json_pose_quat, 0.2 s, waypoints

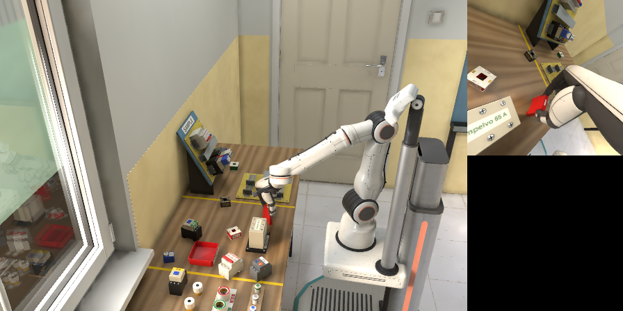R 439 25 84, -11 -11 -99, 60 -80 2, 21, tips 21 37 176, 22 97 178, 9 62 101, -14 57 90, -30 57 81. Camera 184 1550 1215, 22 -84 -49, -97 -24 -3
{"arm": {"position": [0.439, 0.025, 0.084], "rotation": [0.034, 0.946, 0.314, -0.069], "gripper": 0.021, "thumb": [0.021, 0.037, 0.176], "index": [0.022, 0.097, 0.178], "middle": [0.009, 0.062, 0.101], "ring": [-0.014, 0.057, 0.090], "little": [-0.030, 0.057, 0.081]}}

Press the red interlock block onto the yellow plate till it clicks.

{"arm": {"position": [0.439, 0.018, 0.119], "rotation": [0.088, 0.967, 0.234, -0.041], "gripper": 0.007, "thumb": [0.023, 0.061, 0.170], "index": [0.025, 0.075, 0.172], "middle": [0.009, 0.062, 0.097], "ring": [-0.014, 0.057, 0.086], "little": [-0.029, 0.057, 0.078]}}
